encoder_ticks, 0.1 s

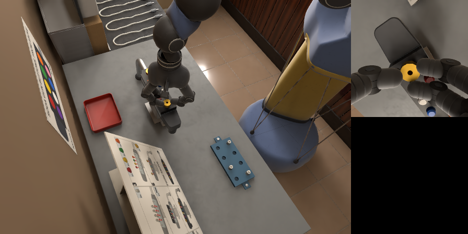R joints -19 146 -19 110 -29 35 -148, 605 -655 160, 0 0 -100, 16 -99 0, 10, tips 0 -20 158, 15 17 161, -15 8 160. Torso joints 579. Base. Camera 992 -527 769, -49 -12 -86, -33 94 6
1835,3713,1828,3299,1722,2447,361,10,0,-20,158,15,17,161,-15,8,160,579,0,0,2048

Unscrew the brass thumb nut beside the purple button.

1835,3711,1831,3298,1718,2448,362,0,0,-13,154,15,10,157,-15,4,157,579,0,0,2048
